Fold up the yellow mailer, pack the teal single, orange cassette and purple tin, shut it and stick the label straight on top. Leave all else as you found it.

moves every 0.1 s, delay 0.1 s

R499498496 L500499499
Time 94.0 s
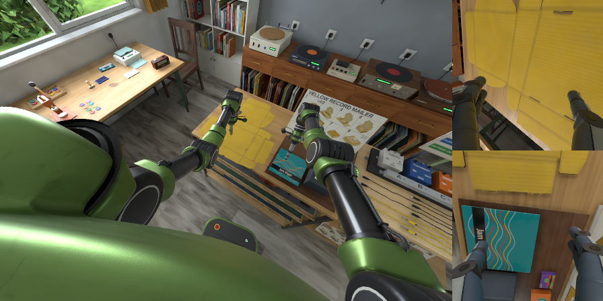C559 R589689365500600500538500593126t500425646i512574647m488574647e574602303 L510689412518588544467548419126t500575645i512426647m488426647e474632321 E522559

R501495504504500500500 L505491500502500498500
R504489515510500499500 L514480501505500494500
R509484526518500500500 L530476496508500488500
R514480533525499502500 L548481487510500480500
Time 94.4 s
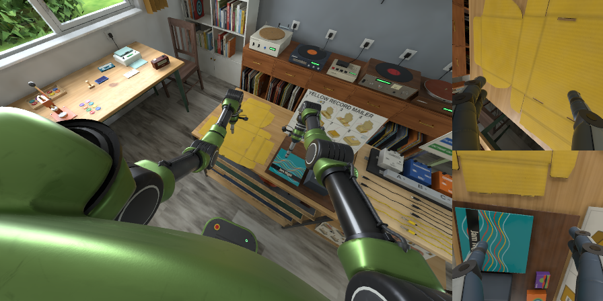C559 R591685373500599514537487592126t500425646i512574647m488574647e574607300 L517683412526583550472556422126t500575645i512426647m488426647e474633319 E522559

R520478534531496506500 L563490474510500473500
R525478530536492509500 L571498461509499467500
R527478520539489510500 L572500450506496463500
R528476510540486509500 L569499440502493459500
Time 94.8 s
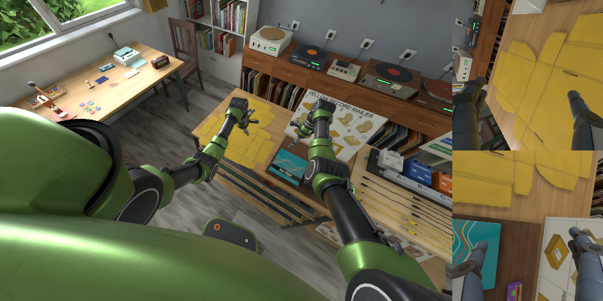C559 R599678384486583553532453582126t500425646i512574647m488574647e579620290 L543681399553562558500569428126t500575645i512426647m488426647e473642305 E522559

R528472498540484506500 L560495433497490457500
R527469489540484503500 L548491428493487455500
R526466479540484500500 L532488427488485455500
R525463471540484496500 L517486430484483457500
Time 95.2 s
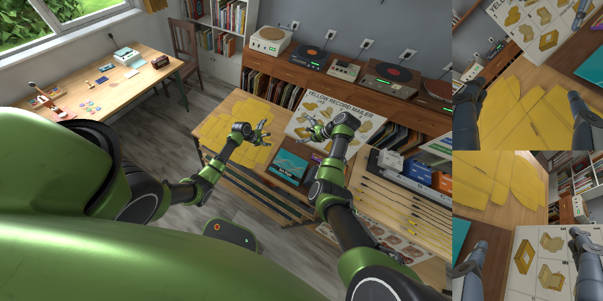C559 R608667383472554579522423560126t500425646i512574647m488574647e583633274 L559678378567537564540555426126t500575645i512426647m488426647e465652284 E522559

R522462465539486492500 L502487437480482461500
R519462461536488490500 L492490446479483466500
R515465461532490489500 L489494462483487475500
R511470464526492489500 L492497480490493486500
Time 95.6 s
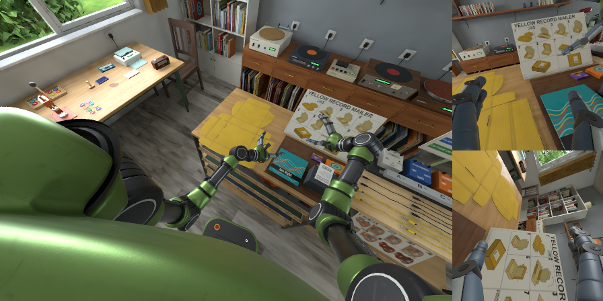C559 R615653370462519590505403522126t500425646i512574647m488574647e583643259 L559674359566525571570514430126t500575645i512426647m488426647e453656267 E522559

R507480474518495491500 L496499493
R503490487
R500496496504499499500
hold
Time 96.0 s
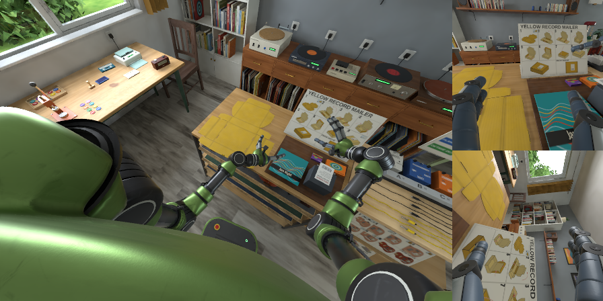C559 R617648364458507591497400507126t500425646i512574647m488574647e582646253 L558674357566525571572508431126t500575645i512426647m488426647e451656265 E522559

hold
hold
hold
R499499499
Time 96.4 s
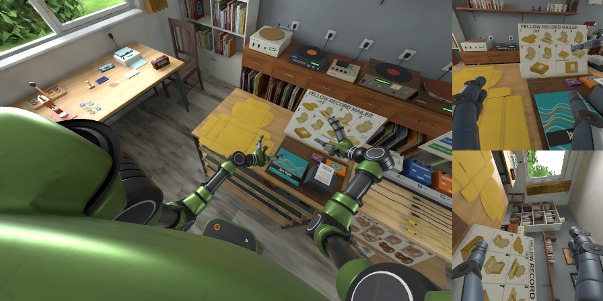C559 R617648364458507591497400506126t500425646i512574647m488574647e582646253 L558674357566524571572508431126t500575645i512426647m488426647e451656265 E522559

R498499499 L499498499
hold
hold
R499498499
hold
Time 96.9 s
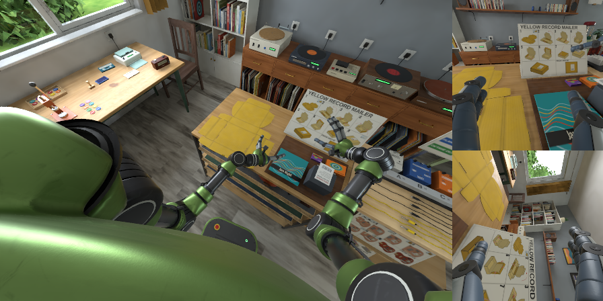C559 R617648364458507591497400506126t500425646i512574647m488574647e582646253 L558674357566524571572508431126t500575645i512426647m488426647e451656265 E522559

L499499499
R499499499 B500501500
B501506498
B502515495
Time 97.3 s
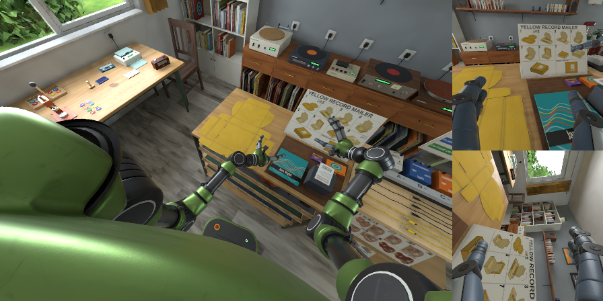C559 R617648364458506591498400506126t500425646i512574647m488574647e581646253 L558673357566525571572508431126t500575645i512426647m488426647e450656265 E522559

B503525491
B504535488
B506544485
B507552482
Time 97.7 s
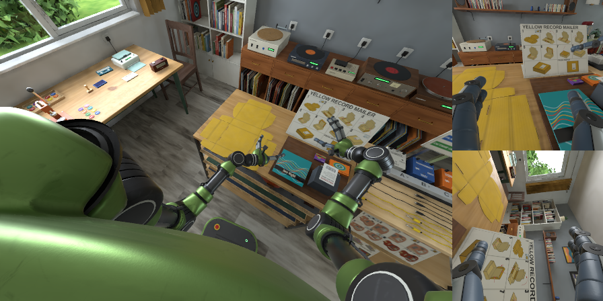C559 R616648364458507591497400506126t500425646i512574647m488574647e580646254 L557673357566524571572508431126t500575645i512426647m488426647e450656265 E522559

B508558479
B509562478
B509566477
B509568476
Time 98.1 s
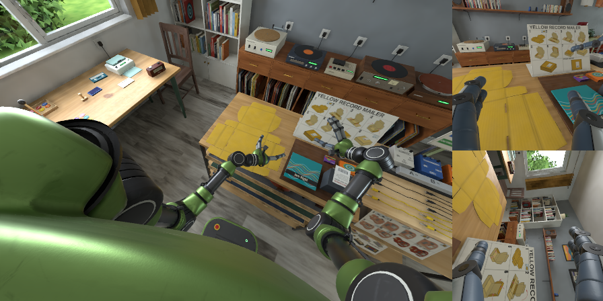C559 R617648364458507591497400506126t500425646i512574647m488574647e581646253 L558674357566524571572508431126t500575645i512426647m488426647e451656265 E522559

B510569476
L498499499 B510568476
B509565477
B508561479
